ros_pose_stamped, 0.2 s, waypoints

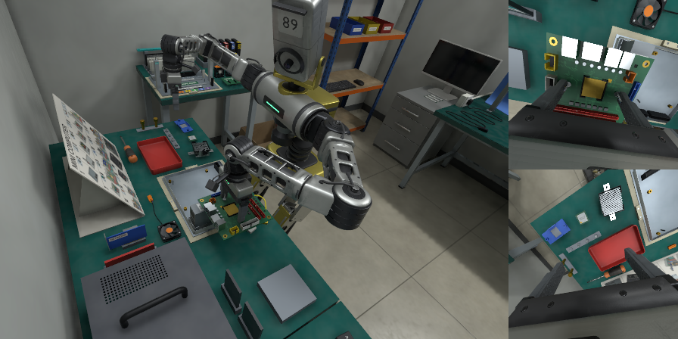R 340 -330 220, 0 0 -100, 26 97 0, 110. L 358 193 137, 0 0 -100, 1 -100 0, 95. Base. Camera 677 675 777, -47 -60 -64, -84 52 13
right_pose: {position: {x: 0.3400, y: -0.3297, z: 0.2201}, orientation: {x: 0.129, y: 0.992, z: -0.001, w: 0.001}}
right_gripper: {position: 0.1100}
left_pose: {position: {x: 0.3581, y: 0.1933, z: 0.1367}, orientation: {x: -1.000, y: -0.006, z: -0.001, w: 0.000}}
left_gripper: {position: 0.0947}
base: {forward: 0.0000, left: 0.0000, turn_left: 0.000}

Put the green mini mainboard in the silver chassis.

right_pose: {position: {x: 0.3399, y: -0.3299, z: 0.2202}, orientation: {x: 0.129, y: 0.992, z: 0.000, w: 0.001}}
left_pose: {position: {x: 0.3653, y: 0.1388, z: 0.1377}, orientation: {x: -1.000, y: -0.005, z: -0.003, w: -0.002}}
left_gripper: {position: 0.0870}
